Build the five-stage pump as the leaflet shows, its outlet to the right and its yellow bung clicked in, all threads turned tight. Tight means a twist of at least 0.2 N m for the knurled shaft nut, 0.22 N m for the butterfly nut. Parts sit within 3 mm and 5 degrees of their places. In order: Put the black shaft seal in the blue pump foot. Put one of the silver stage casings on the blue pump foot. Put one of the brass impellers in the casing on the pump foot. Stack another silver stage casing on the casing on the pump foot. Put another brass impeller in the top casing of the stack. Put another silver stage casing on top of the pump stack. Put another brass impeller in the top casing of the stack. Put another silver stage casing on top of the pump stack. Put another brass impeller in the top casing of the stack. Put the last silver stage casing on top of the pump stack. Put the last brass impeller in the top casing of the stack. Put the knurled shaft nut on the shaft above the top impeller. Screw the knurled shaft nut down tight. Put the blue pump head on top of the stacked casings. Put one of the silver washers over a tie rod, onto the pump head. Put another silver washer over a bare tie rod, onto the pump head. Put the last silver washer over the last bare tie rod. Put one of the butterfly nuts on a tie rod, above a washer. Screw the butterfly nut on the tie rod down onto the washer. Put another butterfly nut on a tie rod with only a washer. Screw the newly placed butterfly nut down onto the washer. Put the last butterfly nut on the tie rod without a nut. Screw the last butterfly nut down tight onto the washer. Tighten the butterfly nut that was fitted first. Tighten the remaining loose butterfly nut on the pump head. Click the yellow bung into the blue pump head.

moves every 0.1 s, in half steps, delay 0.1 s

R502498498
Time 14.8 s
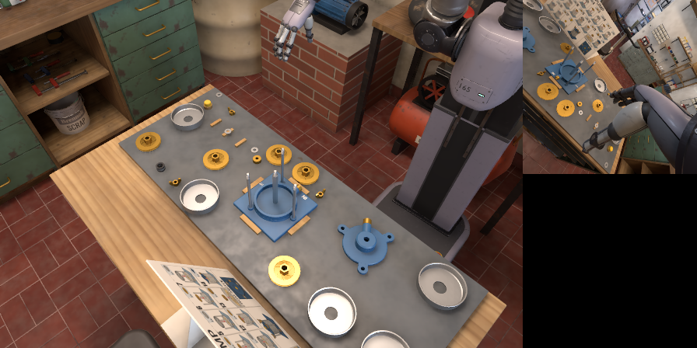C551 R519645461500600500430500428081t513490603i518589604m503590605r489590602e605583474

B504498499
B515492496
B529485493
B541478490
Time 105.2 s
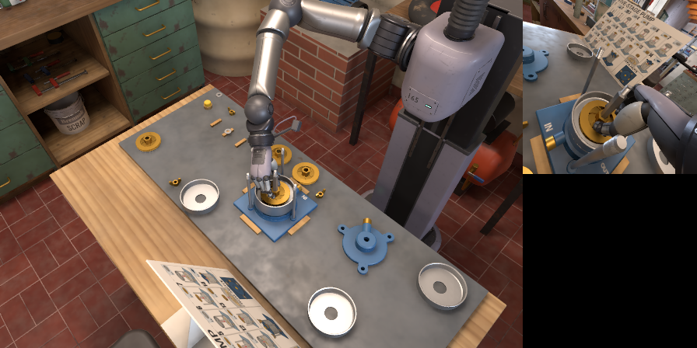C551 R503703397532593484466495406017t513519605i513560605m506537562r491534555e514637493

R502458500
R502428498e508478516
R504406498e510474518
R504392498e510474516
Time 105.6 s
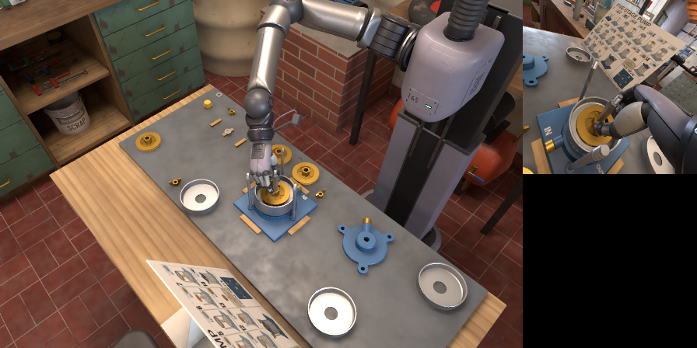C551 R503694397532593484466495406017t513519605i513560605m506537562r491534555e515635495

R504390500e512470514
R502404500
R502424500
R504452498
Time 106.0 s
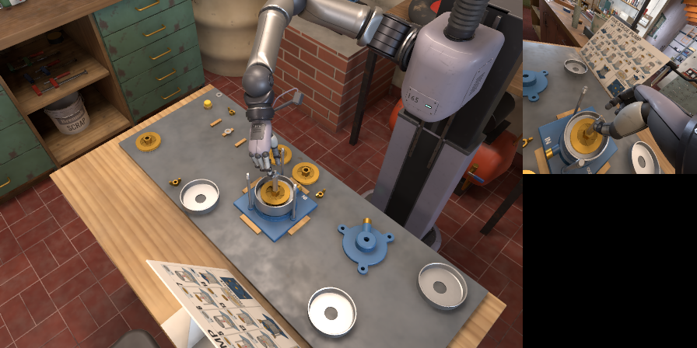C551 R503680397532593484466495406017t513519605i513560605m506537562r491534555e516631497

R504474498
hold
hold
hold
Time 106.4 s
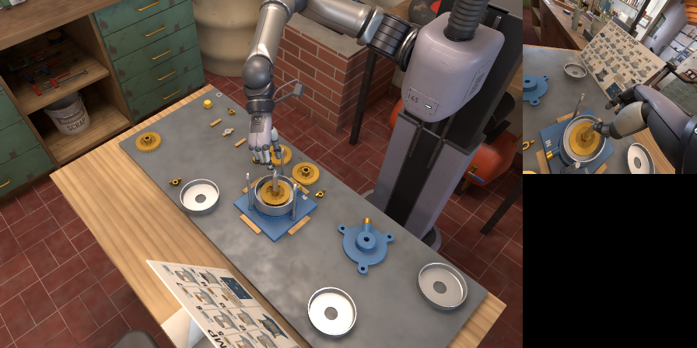C551 R503676397532593484466495406017t513519605i513560605m506537562r491534555e517629497

R502498500
B500501500
B500510500
B500525500
B501540501
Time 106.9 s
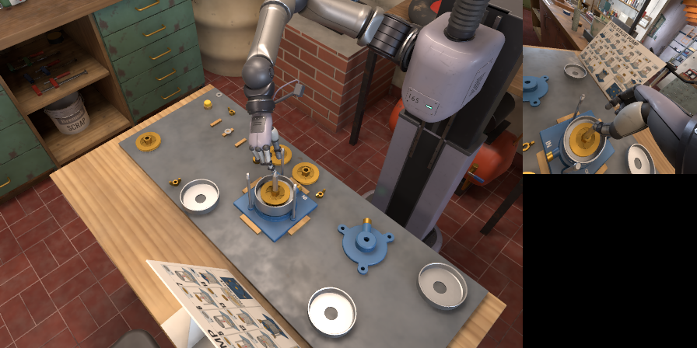C551 R505676395532593483466495406017t513519605i513560605m506537562r491534555e520629494

B501547501
B501544501
B500532500
B500515500
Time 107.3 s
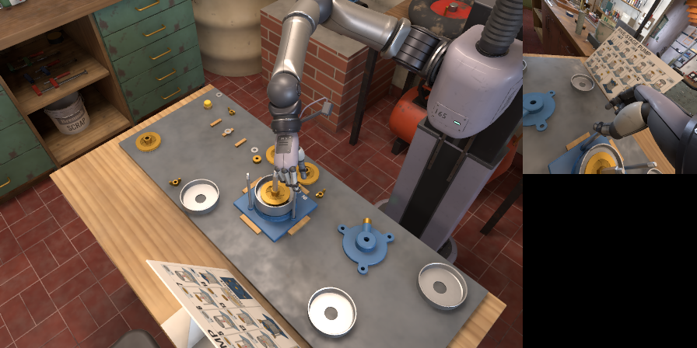C551 R519676379532594484466496406017t513519605i513560605m506537562r491534555e531629480

hold
R494500508500500500500
hold
hold
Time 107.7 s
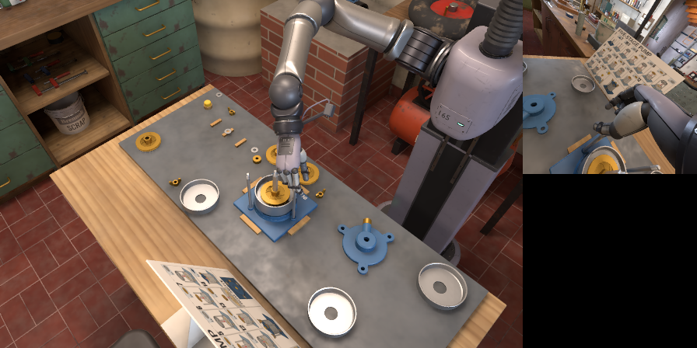C551 R518676380532593484466495406017t513519605i513560605m506537562r491534555e532629480

hold
R504498498
hold
hold
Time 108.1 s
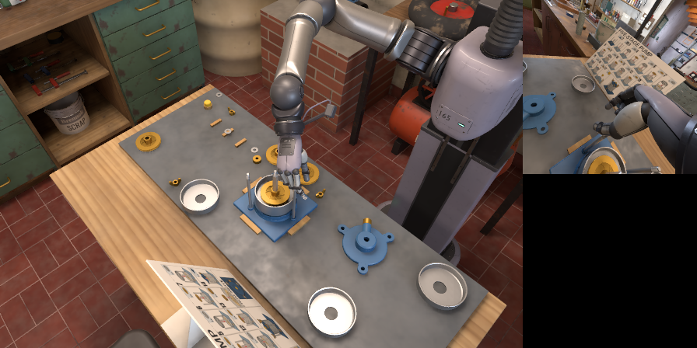C551 R518676380532593484466495406017t513519605i513560605m506537562r491534555e532629480

hold
hold
Ri500501501
Rt500493501i500508502m499500508r500499505
Rt500483501i502517501m498512529r500502523
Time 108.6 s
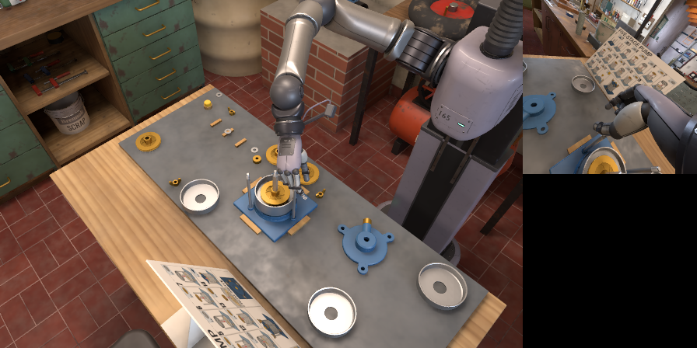C551 R518676379532593484466495406017t513519605i513561605m506537562r491534555e532629480

Rt500475499i502522499m497531540r498524543
Rt500477498i502521497m498549533r498548541
Ri504513497m500537514r498549524
Rm501525502r500531506
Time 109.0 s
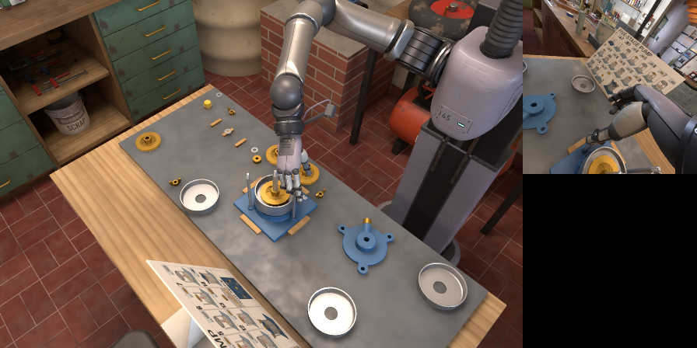C551 R518676379532593484466495406074t512493604i515586605m503573606r489564602e532629480

Rr500515498
Rm500506500r500509498
hold
Rt500505501i500496501m500498500r500499499
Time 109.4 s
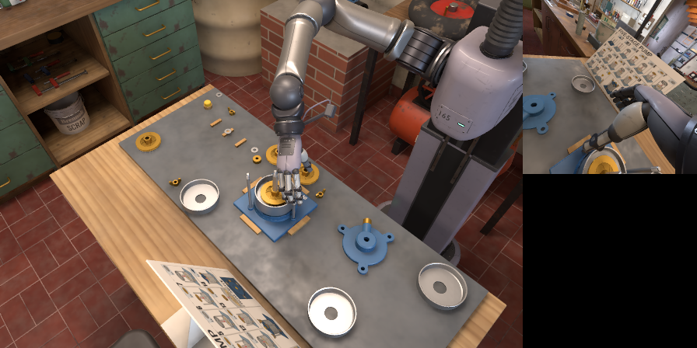C551 R518676379532593484466495406081t513490603i518589604m504589605r489587603e532629480

R518506492498492504500t500516502i500484502m500489500r500488500
R538516484496482508500t500516501i500484501m500489500
R562526474492470512500t500513500i500487500m500489500r500488500
R578534466488462514500t500510500i500490500m500488500r500488500
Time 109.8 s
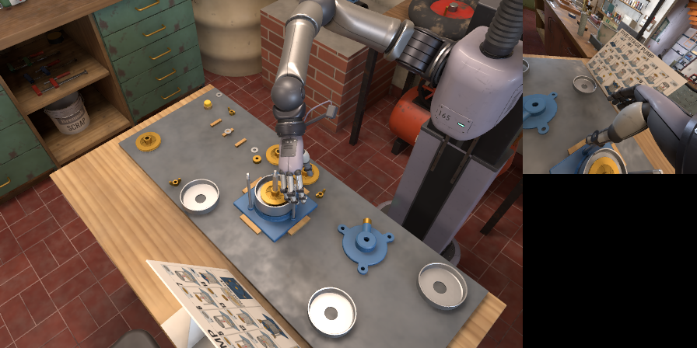C551 R520677379531594484470494405064t513502605i518576606m504580605r489580602e532629479

R586538464486458514500t500513500i500488500m500488500r500488500
R590540462486456514500t500514500i500488500m500488500r500488500
R590540462484454514500m500488500r500488500
R590542462484454512500t500503500i500494500m500494500r500495500
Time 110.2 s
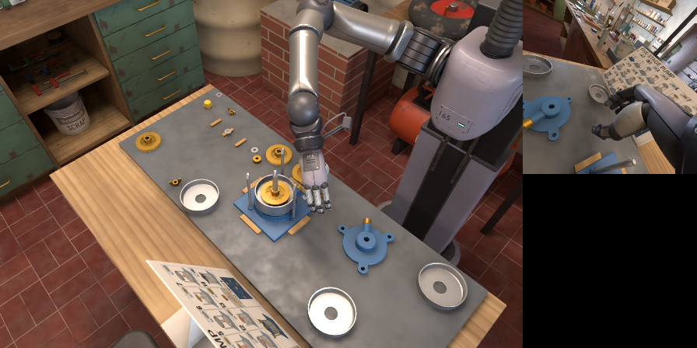C551 R532682373527595485491486401036t512516605i518562605m504567606r489566602e530631475

R590542462482454512500t500502500m500494500r500495500
R590542462480456510500t500502499m500499499
R590542462480456510500t500501500m500498500
R590540462480456508500t500503499i500498499
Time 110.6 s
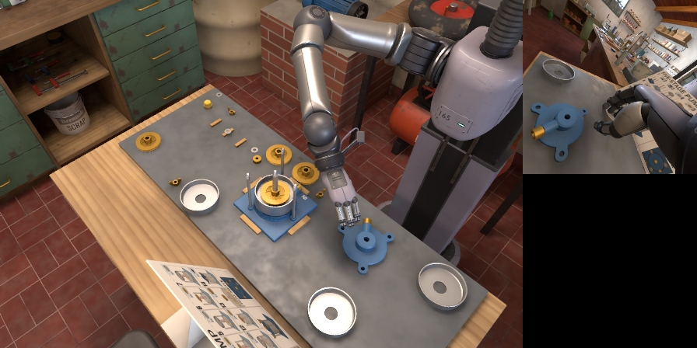C551 R546689367524595482517478404024t513521604i518557605m504558605r489558602e528636469

R590540462480454506500t500500501i499500500m500499500
R590540462480454504500i500501500m500499500e494572444
R590542462478454502500t500499500
R588542462478456502500m500499500
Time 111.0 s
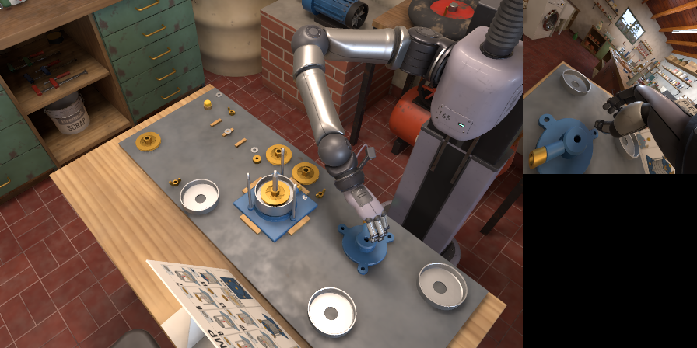C551 R561697360526594478544468416022t512522605i517556605m504557605r489557602e527647458

R588542462478456500500
R588540462478456500500
R582538466480460498500
R572534470482464498500
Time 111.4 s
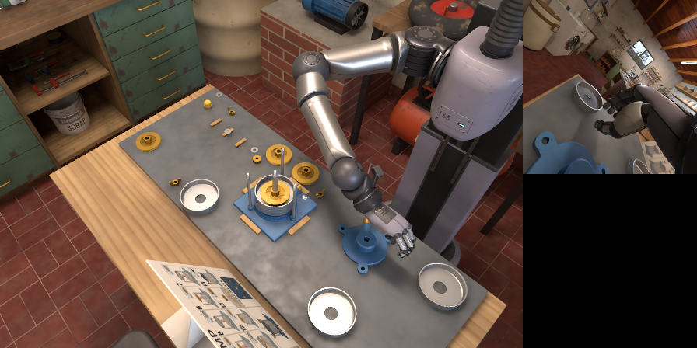C551 R573702355531592474560461431022t512522604i518557605m504557605r489557602e528656451

R550524478486474498500
R530512488
hold
hold
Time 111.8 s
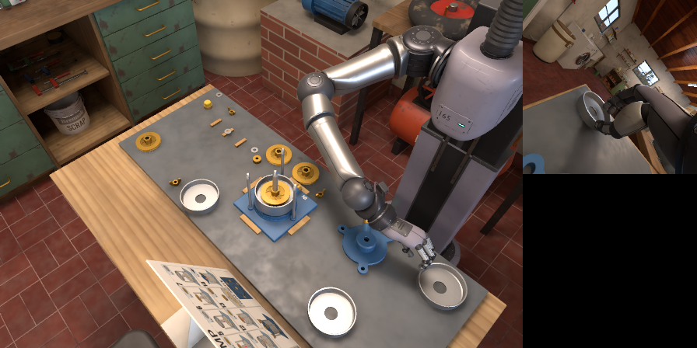C551 R583707351536589472570455445022t512522604i518557605m504557605r489557602e530665444

hold
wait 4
R510514490
R518530482502500500500
R522540480
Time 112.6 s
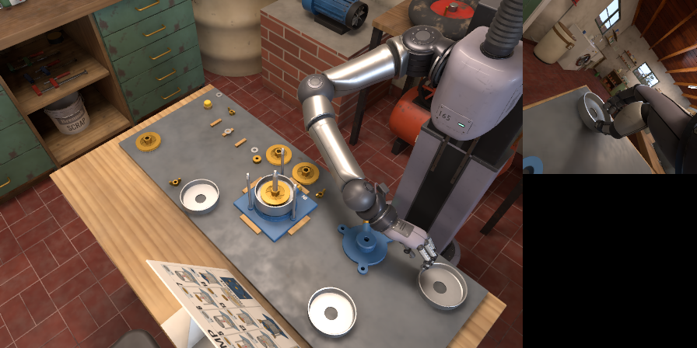C551 R583707350536589472571454446022t512522604i518557605m504557605r489557602e531665443

R518542484
R512540490
R508536496
R506526498
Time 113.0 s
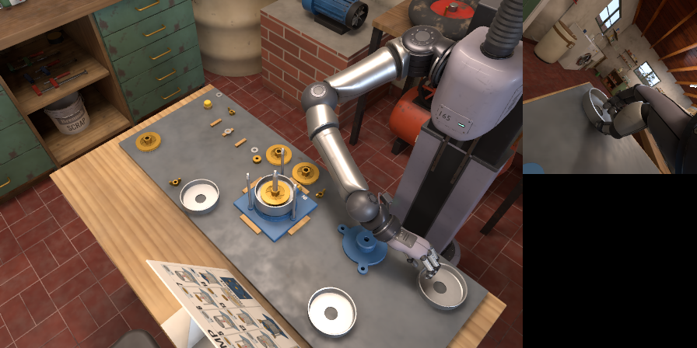C551 R586714348536589473571455446022t512522604i518557605m504557605r489557602e533669439

hold
hold
hold
hold
hold
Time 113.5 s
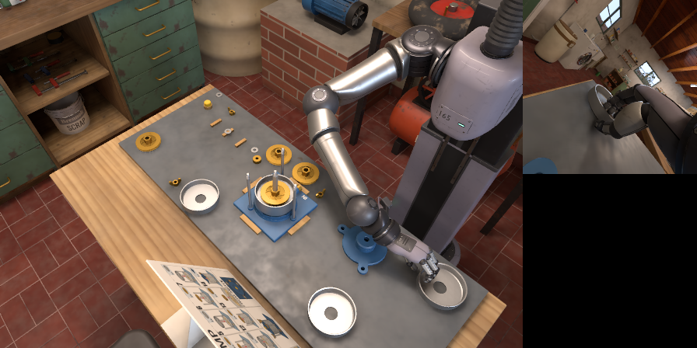C551 R586717347536589473571455446022t513522604i518557605m504557605r489557602e534671439

Rt500504501i500495500m500495500r500495500
hold
Rt500504500i500495500m500495500r500494500
Rt500506500i500495500m500495500r500494500
Ri500495500m500495500r500494500
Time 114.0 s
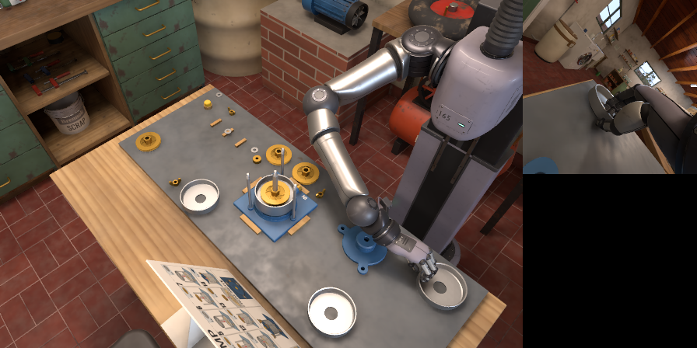C551 R586717347536589473571455445013t513526605i518552605m504552605r489551602e534671439

Rt500505500i500495500m500495500r500494500
Rt500505500i500494500m500494500r500499499
Rt500503500i500494500m500495500
Rt501507498i500496499m500498499r501497499
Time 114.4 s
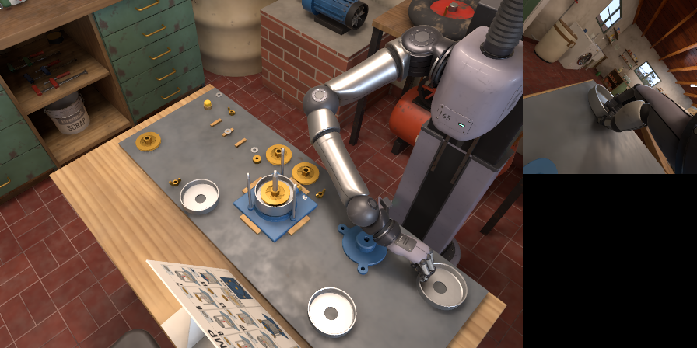C551 R586717347536589473571455446003t513531605i518547606m504545606r489548603e534671439

Rt502521491i499488494m500496497r501496499
Rt503528485i498484491m500494495r501495498
Rt503527486r501495498
Ri497483492m501492496
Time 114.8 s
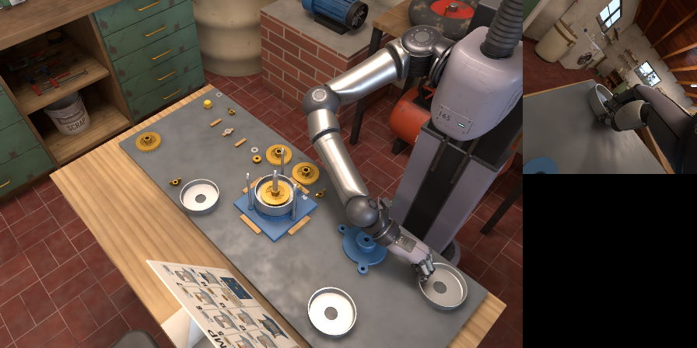C551 R586717347536589473571455445000t514533604i522546605m503544604r490548602e534671439

Rm501493497
hold
Rt501525488r500495498
hold
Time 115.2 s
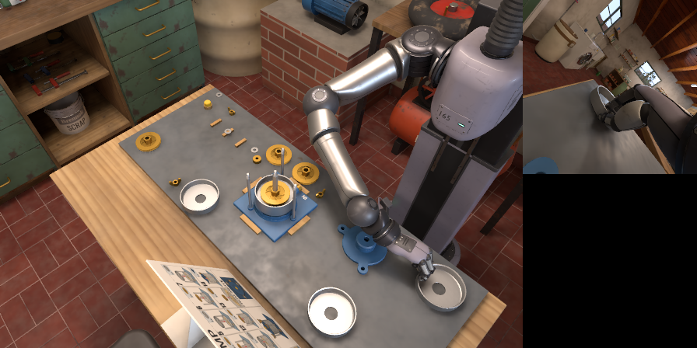C551 R586717347536589473571455445000t515535604i515545605m504543605r490546602e534671439

hold
R500480500i501482492
R498464502
R482446514500502500500
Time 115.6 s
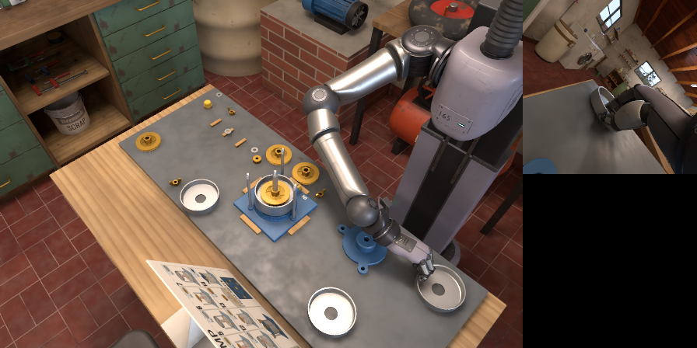C551 R586716347536589473571455445000t515535604i516546606m504543605r490545602e533670439

R464434528t498524488e478468542
R436428546498504500500t499528485i498480490m500492496e472470570
R414430560498506500500t499531482i498478488
R398434570498508500500t500534479i498476487m500491495r501496498
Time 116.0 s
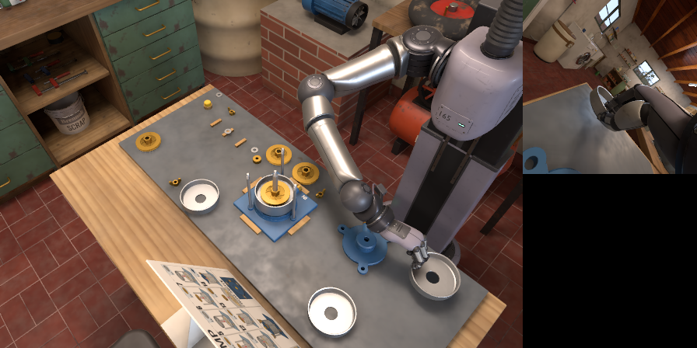C551 R578706353535589472570455444000t516535604i518546606m504543605r490545602e529664447

R394436576
R392436576500508498500
R392438576500508498500m502491495
R392438576500508500500
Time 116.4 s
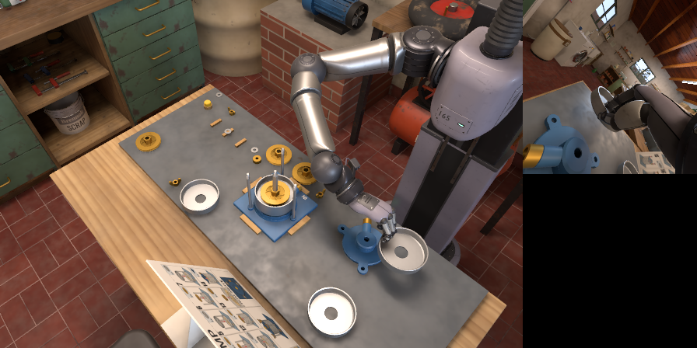C551 R563697363534589471567455441000t516535604i517546606m502542604r490545601e527660459

R392438576498506500500t499533479i499476486r500497499
R390438576498506500500e506484574
R390438576498506500500
R390438576500508500500t498532479m502491494
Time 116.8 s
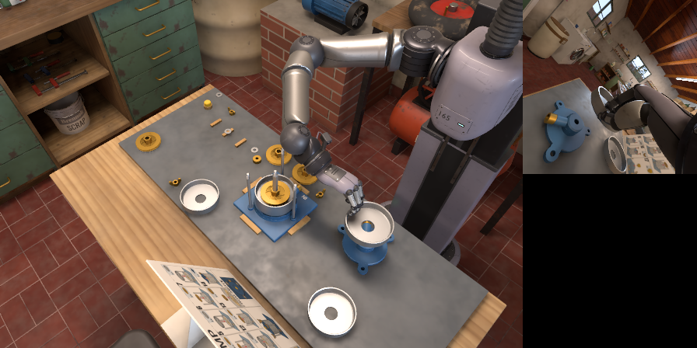C551 R543687377533589469565455439000t516536604i517546605m502542605r490545602e527656474

R390438576500508500500
R390436576500508500500
R390438576500508498500
R392438576t497532480i499475486m502490494
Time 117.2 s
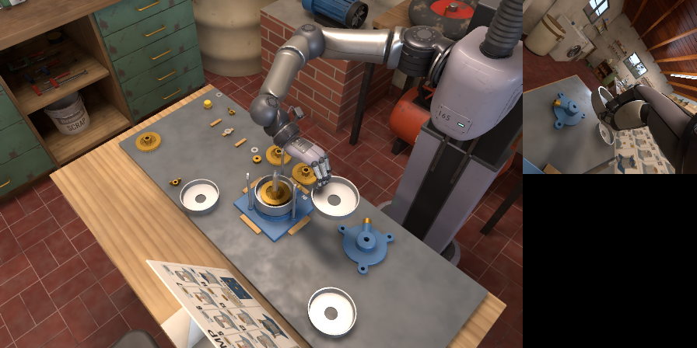C551 R525678389531589468562455436000t515536603i517546605m502542604r490545602e528653481

R390438576500506500500
R392438576498508500500
R392446574498508500500t496532480m499492495e498490490
R406476568
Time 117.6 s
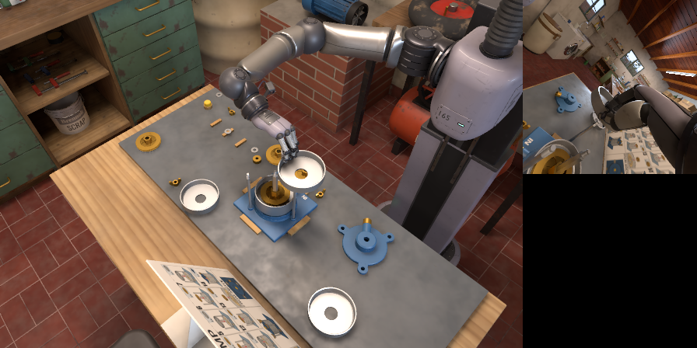C551 R510670399530589467560455434000t515536604i517546605m506543605r490545602e529650482

R422510556500506500500
R448542536
R472556520m501490494
R490546508
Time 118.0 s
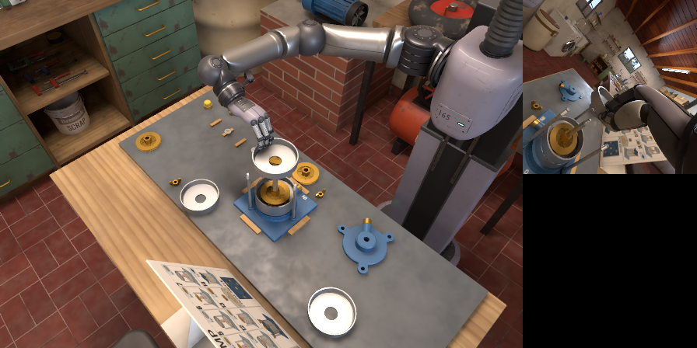C551 R497673408529589466558455432000t515536603i517546605m503543605r490545602e528651480

hold
hold
Rt496532481m503490494
hold
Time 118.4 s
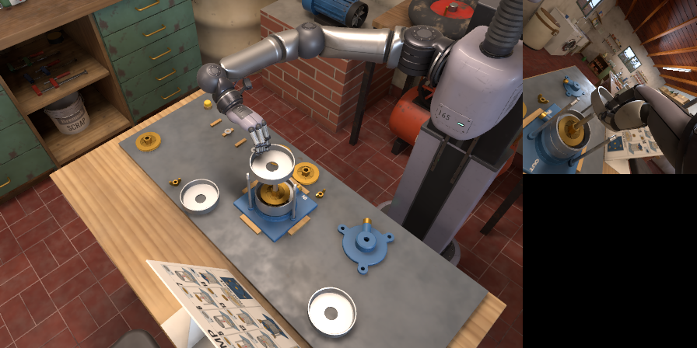C551 R497676408529589466558455432000t515536604i517546605m501542604r490545602e528652480

hold
Rt495532480
hold
hold
hold
